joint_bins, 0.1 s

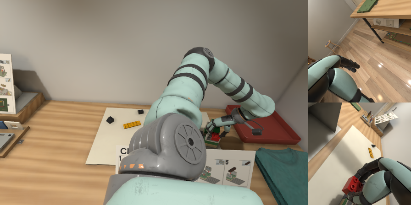R joints -52 94 -96 90 42 118 -36, -217 -541 948, -1 0 -100, 99 -16 -1, 27, tips 12 19 104, 20 58 105, 6 59 105. L joints -7 -2 -21 144 30 -126 53, 306 153 921, -5 0 -100, -100 0 5, 81, tips 13 10 103, 18 -89 104, 3 -89 105. Torso joints 306. Base. Head -84 38. Camera 32 -88 1447, 4 -78 -62, -99 -11 6

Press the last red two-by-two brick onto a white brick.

131 134 124 136 145 123 152 38 128 128 128 128 128 128 128 128 128 128 128 128 128 128 128 128 255 128 128 128 128 128 128 128 128 128 128 128 128 128 128 128
